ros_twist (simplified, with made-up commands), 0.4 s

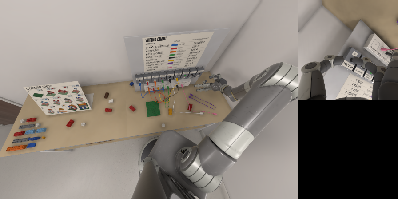R 774 69 219, 61 64 -46, -78 40 -48, 23, tips 0 -24 158, 30 125 157, 0 22 160, -30 125 157. Base. Head 33 62. Camera -6 192 923, 39 26 -88, 54 -84 0

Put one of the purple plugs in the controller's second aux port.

twist: {linear: {x: -0.047, y: 0.000, z: -0.030}, angular: {x: -0.14, y: 0.30, z: 0.49}}
gripper: {position: 0.023}
thumb: {thumb_x: 0.000, thumb_y: 0.000, thumb_z: 0.000}
index: {index_x: 0.000, index_y: 0.000, index_z: 0.000}
middle: {middle_x: 0.000, middle_y: 0.000, middle_z: 0.000}
ring: {ring_x: 0.000, ring_y: 0.000, ring_z: 0.000}
cmd_vel: {linear: {x: 0.000, y: 0.000}, angular: {z: 0.000}}
head: {pan: 0.00, tilt: 0.00}
